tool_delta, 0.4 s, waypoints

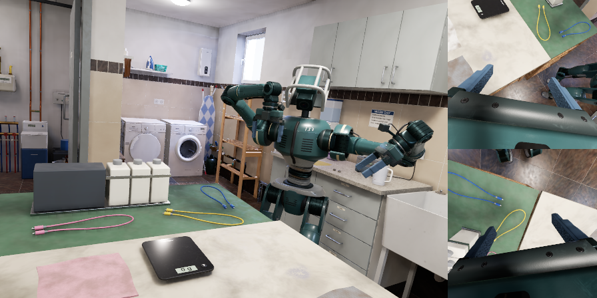R 205 172 1352, 0 100 0, 85 0 -53, 110. L 497 208 1027, -68 72 16, 23 1 97, 110. Base. Camera 1405, 2 18 98, 99 -10 0

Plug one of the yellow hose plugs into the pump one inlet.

R493491509500503518449 L500500500 B500500500
